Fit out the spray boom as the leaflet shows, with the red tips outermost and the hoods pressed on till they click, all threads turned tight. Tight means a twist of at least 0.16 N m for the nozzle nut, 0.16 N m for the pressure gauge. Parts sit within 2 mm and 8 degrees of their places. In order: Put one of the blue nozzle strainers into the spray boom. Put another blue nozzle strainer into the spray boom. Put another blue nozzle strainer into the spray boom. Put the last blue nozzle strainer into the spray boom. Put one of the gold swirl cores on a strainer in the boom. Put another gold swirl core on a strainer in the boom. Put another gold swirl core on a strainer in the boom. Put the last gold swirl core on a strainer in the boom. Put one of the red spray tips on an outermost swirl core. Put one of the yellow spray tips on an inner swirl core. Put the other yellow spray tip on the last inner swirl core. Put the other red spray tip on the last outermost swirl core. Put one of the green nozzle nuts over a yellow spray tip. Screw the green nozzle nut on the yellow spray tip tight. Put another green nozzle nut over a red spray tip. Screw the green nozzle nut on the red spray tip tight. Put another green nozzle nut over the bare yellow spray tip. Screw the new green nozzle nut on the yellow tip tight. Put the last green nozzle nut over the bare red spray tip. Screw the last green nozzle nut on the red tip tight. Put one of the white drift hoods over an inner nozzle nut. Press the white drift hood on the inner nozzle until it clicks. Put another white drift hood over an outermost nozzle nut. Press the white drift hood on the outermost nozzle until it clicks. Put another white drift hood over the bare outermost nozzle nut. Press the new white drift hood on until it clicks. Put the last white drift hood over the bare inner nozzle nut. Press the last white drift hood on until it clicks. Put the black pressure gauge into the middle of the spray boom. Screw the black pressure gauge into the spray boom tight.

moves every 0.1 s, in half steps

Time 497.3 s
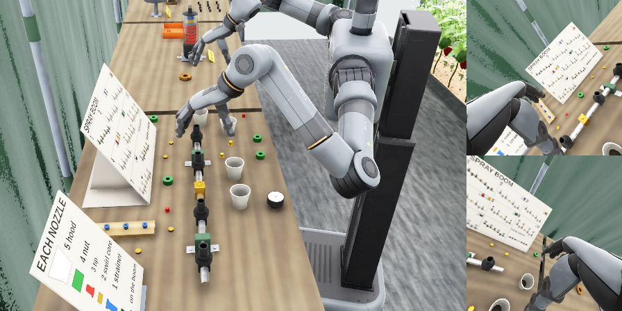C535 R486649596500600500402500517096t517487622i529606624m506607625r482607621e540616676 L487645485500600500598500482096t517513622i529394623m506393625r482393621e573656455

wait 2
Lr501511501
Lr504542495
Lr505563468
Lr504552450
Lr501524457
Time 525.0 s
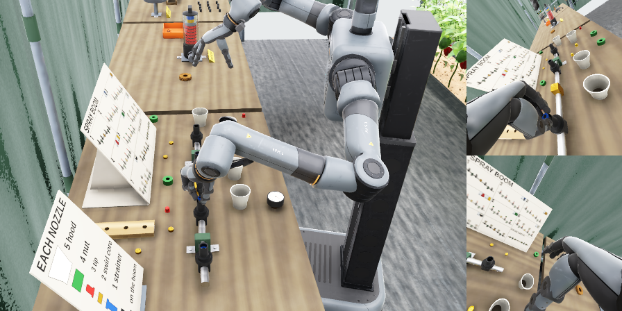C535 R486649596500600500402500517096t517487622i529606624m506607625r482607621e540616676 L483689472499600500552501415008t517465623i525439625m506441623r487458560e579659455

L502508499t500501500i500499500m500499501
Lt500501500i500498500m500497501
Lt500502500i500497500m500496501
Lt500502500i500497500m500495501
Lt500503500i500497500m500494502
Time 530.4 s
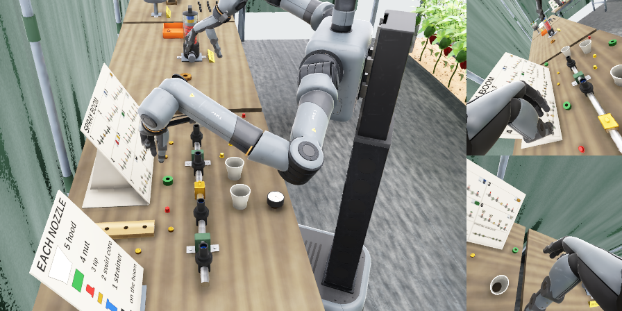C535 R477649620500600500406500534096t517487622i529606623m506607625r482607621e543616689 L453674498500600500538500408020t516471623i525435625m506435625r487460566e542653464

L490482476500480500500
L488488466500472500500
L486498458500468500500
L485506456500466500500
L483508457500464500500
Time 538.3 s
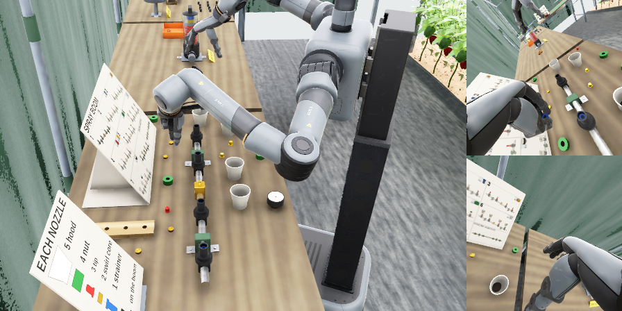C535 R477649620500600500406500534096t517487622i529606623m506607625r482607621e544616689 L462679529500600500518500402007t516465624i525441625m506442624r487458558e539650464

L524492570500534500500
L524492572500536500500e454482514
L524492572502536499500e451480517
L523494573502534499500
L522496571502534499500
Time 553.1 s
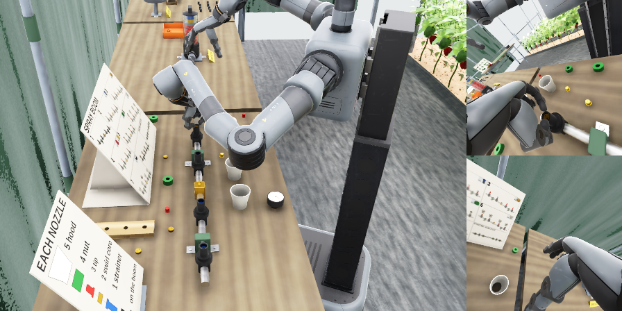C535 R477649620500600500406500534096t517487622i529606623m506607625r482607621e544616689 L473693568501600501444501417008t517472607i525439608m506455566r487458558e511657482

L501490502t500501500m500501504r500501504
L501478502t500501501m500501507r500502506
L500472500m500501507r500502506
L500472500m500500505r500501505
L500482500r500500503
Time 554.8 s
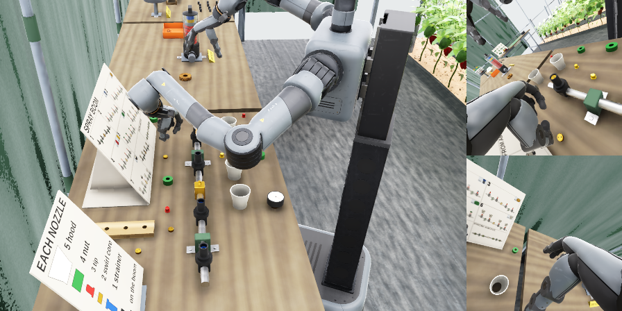C535 R477649620500600500406500534096t517487622i529606623m506607625r482607621e544616689 L451700558501600501464502407011t517473608i526435608m506457575r487460566e510658484

L470562487499490503500
L487546494
L497526499
L500510500
L502504499
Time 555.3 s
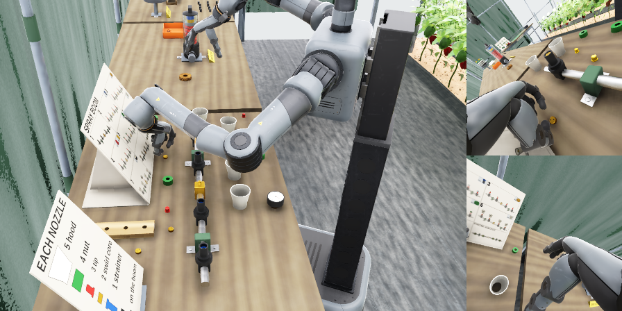C535 R477649620500600500406500534096t517487622i529606623m506607625r482607621e544616689 L447710556500600501469501405011t517473608i526435608m506457575r487460566e510662486

hold
hold
hold
hold
L500518500
L502536499
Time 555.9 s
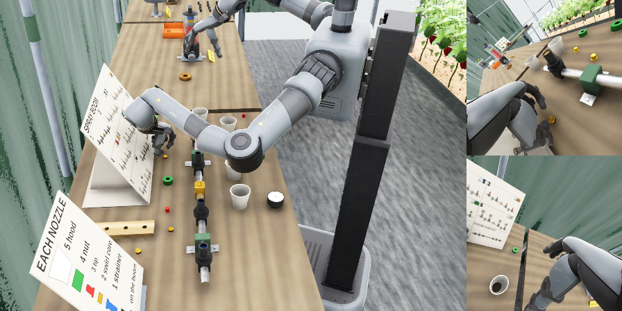C535 R477649620500600500406500534096t517487622i529606623m506607625r482607621e544616689 L447712556500600501469501405011t517473608i526435608m506457575r487460566e510662486

L502534499
L500522500
hold
hold
Lt500497500i500502501
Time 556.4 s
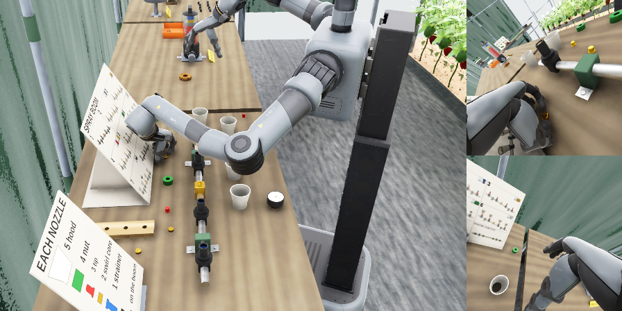C535 R477649620500600500406500534096t517487622i529606623m506607625r482607621e544616689 L447717556500600501469501405011t517473608i526435608m506457575r487460566e510664487

L500500500t500495500i500504501
Li500505500
Li500505500
Li500505500
Lt500499500i500505500
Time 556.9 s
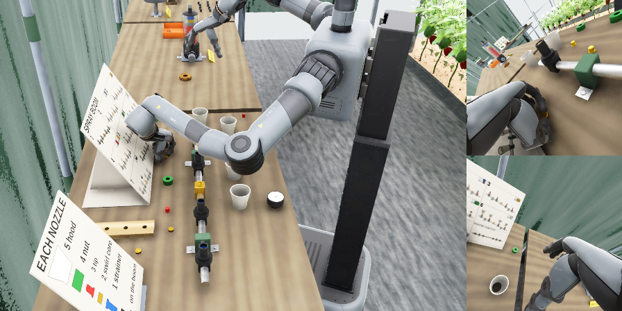C535 R477649620500600500406500534096t517487622i529606623m506607625r482607621e544616689 L447717556500600501469501405003t517469608i525441609m506457575r487460566e510664487

Lt500502499i500501499
Lt501499498i500502498m500500498r500500498
Lm500500497r500500497
Lt501496499i500503499m500500497
Lm500500497r500500497
Li500503499m500500497r500500497
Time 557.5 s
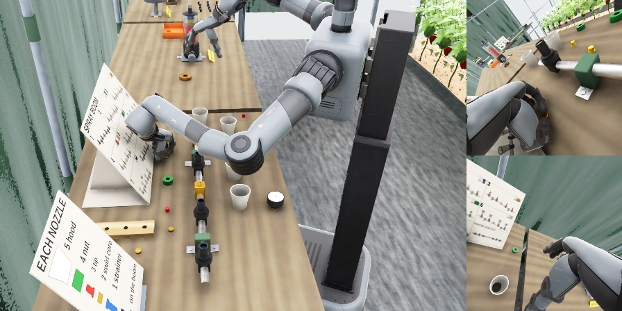C535 R477649620500600500406500534096t517487622i529606623m506607625r482607621e544616689 L447717556500600501469501405003t518469607i525442609m506456571r487460563e511665487

Lt500496499i500504499m500500497
L500498500m500500497r500500497
L500490500m500500497r500499498
L502476499e499484492
L511460490500498500500
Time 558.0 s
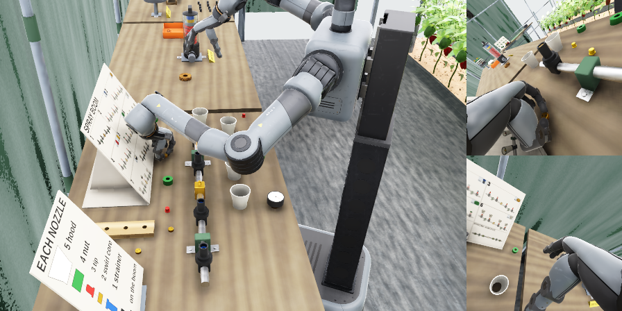C535 R476649620500600500406500534096t517487622i529606623m506607625r482607621e544616689 L447715556500600501469501405002t517468607i525443609m506456567r487459559e510663486

L523448480500496500500i500504498m500499498r500499499
L535442467500494500500
L547440457502492499500
L553442450502492499500
L554444448499492498500
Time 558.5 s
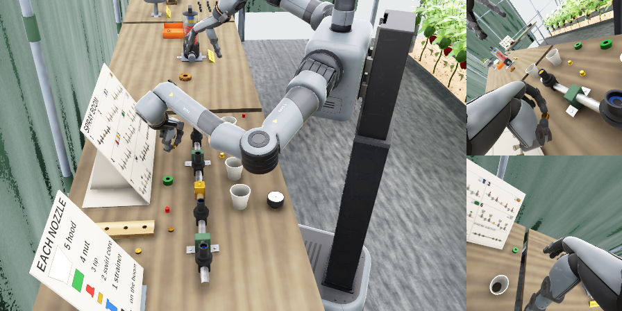C535 R477649620500600499406500534096t517487622i529606623m506607625r482607621e544616689 L457700546499600501475501403003t517468607i525443609m506455565r487458558e521653473

L556446447499492498500
L558450447499492498500
L558456447499492498500
L556464447501492497500
L543484458501492497500
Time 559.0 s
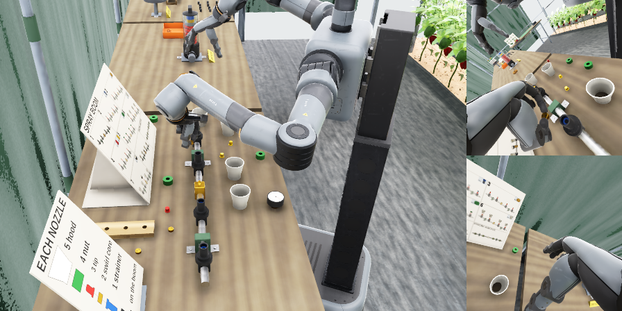C535 R477649620500600499406500534096t517487622i529606623m506607625r482607621e544616689 L473687531499600501482501402003t517468607i525443609m506455565r487458558e540643462

L526502472499494498500
L512508485
L503508495
L500504500
hold
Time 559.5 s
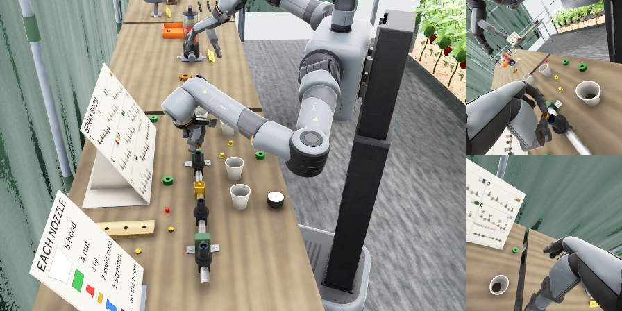C535 R477649620500600500406500534096t517487622i529606623m506607625r482607621e544616689 L476688528500600501485501401003t517468607i525443609m506455565r487458558e546645461

hold
hold
hold
L500516500
L501530502
L502526499
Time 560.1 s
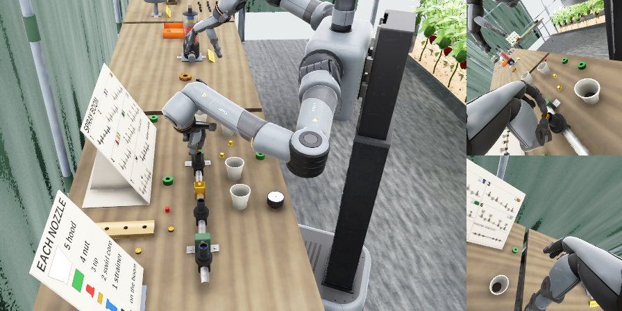C535 R477649620500600500406500534096t517487622i529606623m506607625r482607621e544616689 L476692528500600501485501401003t517468607i525443609m506455565r487458558e546646461

L502516499
hold
Lt501497499i500503498
Lt500499500i500501500
Lt500501500i500499500
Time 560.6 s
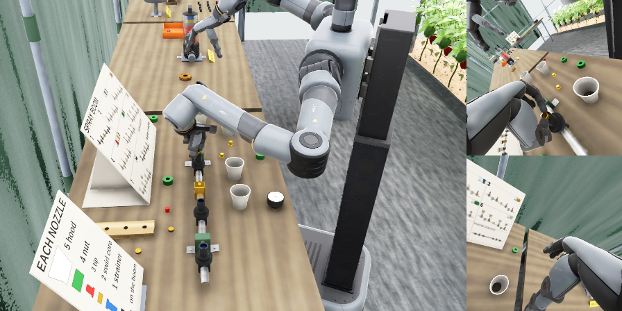C535 R477649620500600500406500534096t517487622i529606623m506607625r482607621e544616689 L477693528500600501485501401003t517469607i525443609m506455565r487458558e546646461

Li500498500
Lt500502500i500498500
Lt500503500i500497500
Lt500504501i500497501
Lt500504501i500496501
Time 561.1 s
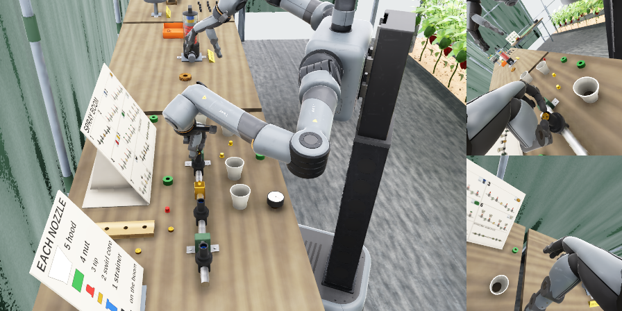C535 R477649620500600500406500534096t517487622i529606623m506607625r482607621e544616689 L477693528500600501485501401008t517472607i525440608m506455565r487458558e546646461

L500500500t500504500i500493501m500500501r500500501
L500490500t501501500i501491501m500501505r500501504
L500480500t501499500i501495500m500500506r500501505
L500474500i500499500m500500506r500501505
L500472500i500502499m500500505r500501504
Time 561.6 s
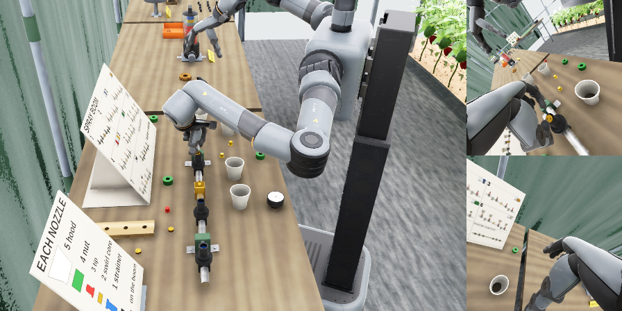C535 R477649620500600500406500534096t517487622i529606623m506607625r482607621e544616689 L476689527500600501485501401012t517473607i526433609m506456571r487459564e546646461

L500482500i500502500m500500504r500500503
Lr500500502
hold
hold
hold
L497508499t500496500i500505500
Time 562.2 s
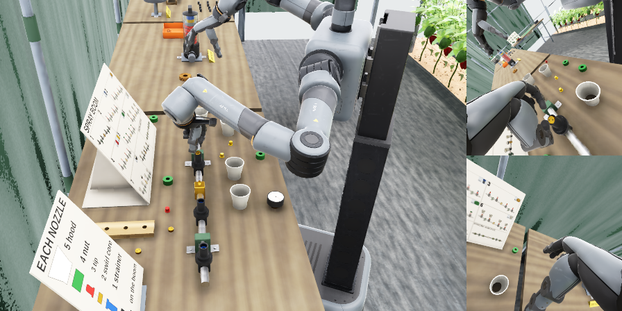C535 R477649620500600500406500534096t517487622i529606623m506607625r482607621e544616689 L476687527500600501485501401011t517473607i526435609m506456574r487460566e546646461

L494516496
L494516496
L496514495t500498500
L499514496t500502500i500501499
L499514498501502502500t500500499i500504498m500500498r500500498
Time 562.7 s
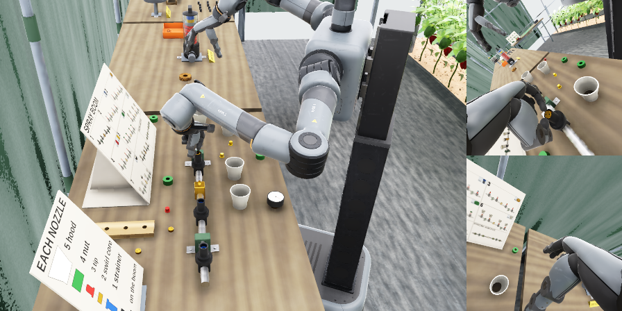C535 R477649620500600500406500534096t517487622i529606623m506607625r482607621e544616689 L475692526500600501485501401006t517470607i525440609m506456574r487460566e546647462

L498510501t500499500i500501500m500500501r500500501
L494504500500500500500t500499500i500501500m500501500r500501500
L493502498t500499501i500498501m500500501r500500501
L496500495
L498500494e499492498
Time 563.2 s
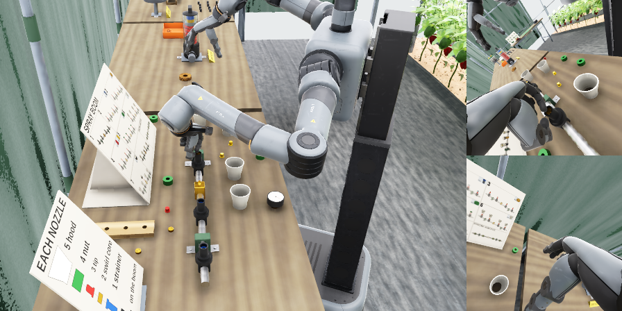C535 R477649620500600500406500534096t517487622i529606623m506607625r482607621e544616689 L474693526500600501484501401004t518468608i525440609m506456575r487460566e545647462

L500502494
L500502494
L502502493
L504502494
L507502496
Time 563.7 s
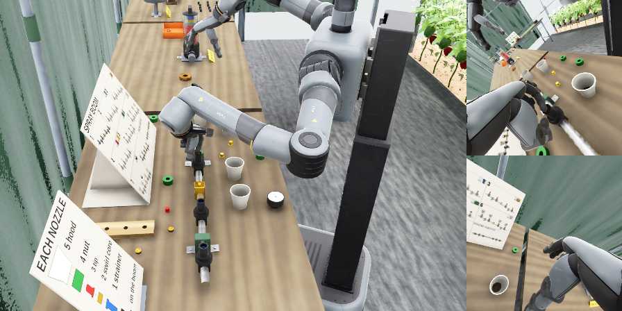C535 R477649620500600500406500534096t517487622i529606623m506607625r482607621e544616689 L475693524500600501484501401004t518468608i525440609m506456575r487460566e546646462

L506502498i500499501
L507500502
L508500504
L506502504
L504502507
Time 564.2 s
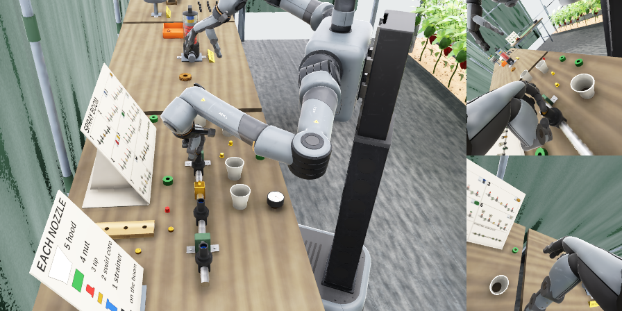C535 R476649620500600500406500534096t517487622i529606623m506607625r482607621e544616689 L476693525500600501485501401003t518468608i525441608m506456575r487460566e547647461

L505502509
L503500509
L501500510
L499500509i501495502
L497502505i501494503
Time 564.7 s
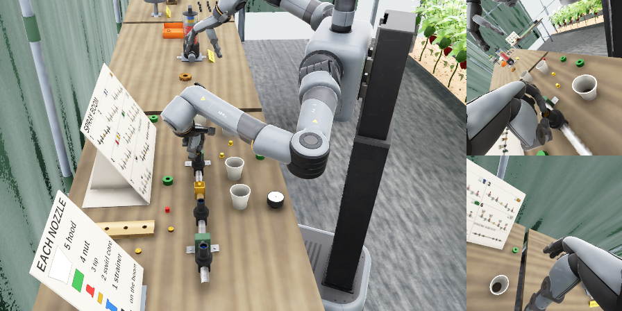C535 R477649620500600500406500534096t517487622i529606623m506607625r482607621e543616689 L476693526500600501484501401003t518468608i525441608m506456575r487460566e546647461

L495502504
L492502501i501495503
L491502499
L494504496
L496504493
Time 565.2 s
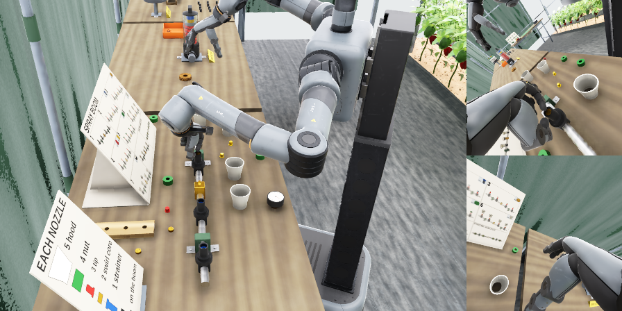C535 R477649620500600500406500534096t517487622i529606623m506607625r482607621e544616689 L474693526500600501484501401005t518468608i525437609m506456575r487460566e545646462

L497504492
L497506492i500500501
L499504492t499503500i500497501
L504494499t500505499i501495500
L509480508t500504500
